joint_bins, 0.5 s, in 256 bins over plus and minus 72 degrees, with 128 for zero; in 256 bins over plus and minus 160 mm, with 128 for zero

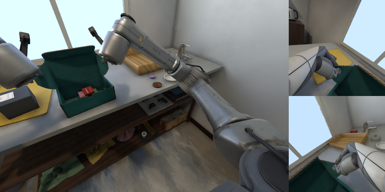R joints 72 40 -33 108 -153 101 -58, 715 -67 176, 64 50 -58, 61 -79 0, 0, tips 17 44 134, 18 56 136, 7 47 72, -11 44 63. L joints 75 56 -40 118 -146 113 -40, 668 194 177, 77 -26 -58, -32 -95 0, 0, tips 18 -46 133, 18 -59 135, 7 -48 74, -10 -43 65. Torso joints 482. Base. Head -22 38. Camera 135 -33 392, 72 -30 -62, -38 -92 0

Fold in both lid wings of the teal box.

139 127 114 127 131 131 143 1 128 128 128 128 128 128 128 129 126 128 130 126 141 123 112 124 132 131 141 0 128 128 128 128 128 128 128 128 124 128 127 125 129 128 128 128 128 128
